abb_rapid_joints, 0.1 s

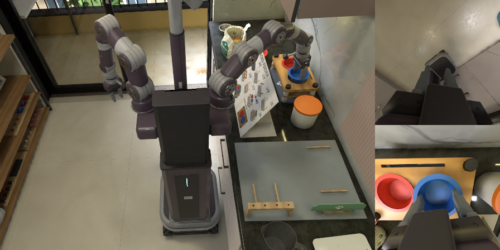R joints 60 47 12 66 -4 48 23, 321 -659 149, 1 -13 -99, -99 -17 1, 71. L joints 45 4 41 119 1 15 -6, 242 365 110, 0 0 -100, 64 -77 0, 36. Torso joints 767. Base. Camera -948 -27 1260, 64 1 -77, -4 -100 -4
T_ROB_R: MoveAbsJ [59.8,46.7,12.4,66.4,-4.0,47.7,22.9], vmax, fine, tool0;
T_ROB_R: g_MoveTo 71.3;
T_ROB_L: MoveAbsJ [44.5,3.9,41.3,119.4,0.8,15.2,-5.6], vmax, fine, tool0;
T_ROB_L: g_MoveTo 36.4;
Set_torso [766.5];
Set_base [0.0,0.0,0.0];

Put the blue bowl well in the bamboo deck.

T_ROB_R: MoveAbsJ [59.9,47.4,13.1,66.5,-4.0,46.0,22.9], vmax, fine, tool0;
T_ROB_R: g_MoveTo 78.4;
Set_base [-0.1,0.0,0.0];
